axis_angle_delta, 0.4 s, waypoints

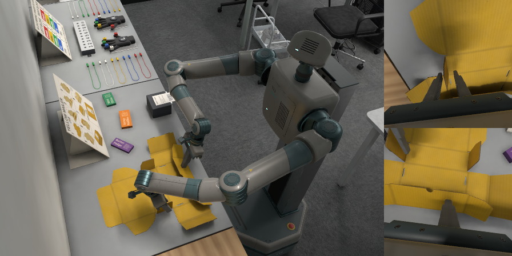R 536 -65 38, 29 1 -96, 2 -100 -1, 0. L 686 115 43, -32 0 -95, 2 -100 0, 36. Base. Camera 916 844 1427, -27 -60 -75, -93 37 4

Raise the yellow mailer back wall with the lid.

right position: 0.0 -0.1 -0.9; rotation: -0.15 0.99 -0.05 1.5
left position: 1.1 0.1 0.0; gripper: 3.1
base: 0.0 0.0 0.0
